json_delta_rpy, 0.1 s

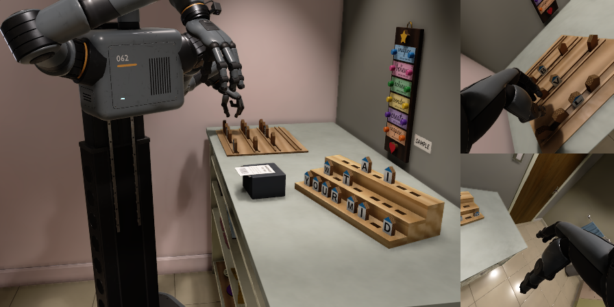R 505 -20 1239, 0 0 -100, 100 0 0, 96, tips 17 -13 122, 29 106 123, 6 107 125, -18 107 121. L -283 655 925, 1 0 -100, -68 -73 0, 21, tips 17 -28 124, 25 -65 125, 6 -66 124, -13 -41 67. Base. Camera 1327 -651 1400, -74 60 -30, 63 78 -1

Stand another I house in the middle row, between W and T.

{"left": {"position": {"x": -18.0, "y": 0.8, "z": -0.9}, "rotation": {"roll": 0.0, "pitch": 0.1, "yaw": 3.1}, "grip": 0.22}}
